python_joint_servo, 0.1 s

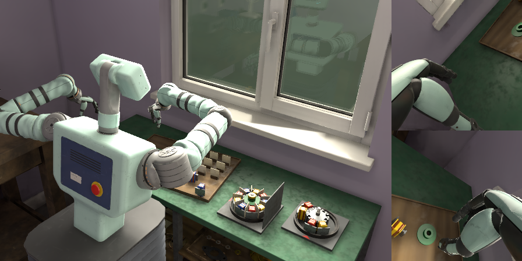R joints 105 21 -75 83 98 -63 41, 485 178 965, -1 2 -100, 44 90 1, 20, tips 13 17 104, 13 62 106, 5 37 62. L joints -33 75 56 128 104 -83 44, 357 459 969, 0 0 -100, -100 0 0, 81, tips 13 10 103, 18 -89 104, 3 -90 105. Torso joints 190. Base. Camera -659 -840 1782, 71 50 -49, 58 -81 1
right.servo_j([1.837, 0.371, -1.306, 1.442, 1.716, -1.092, 0.716])
right.gripper.move(0.020)
right.move_thumb(0.013, 0.017, 0.104)
right.move_index(0.013, 0.062, 0.106)
right.move_middle(0.005, 0.037, 0.062)
left.servo_j([-0.571, 1.304, 0.970, 2.243, 1.819, -1.447, 0.761])
left.gripper.move(0.081)
left.move_thumb(0.013, 0.010, 0.103)
left.move_index(0.018, -0.089, 0.104)
left.move_middle(0.003, -0.090, 0.105)
torso.move(0.190)
base.move(0.000, 0.000, 0.000)

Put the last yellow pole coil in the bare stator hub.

right.servo_j([1.885, 0.282, -1.352, 1.439, 1.697, -1.058, 0.750])
right.move_thumb(0.013, 0.016, 0.105)
left.servo_j([-0.570, 1.305, 0.967, 2.243, 1.817, -1.445, 0.762])
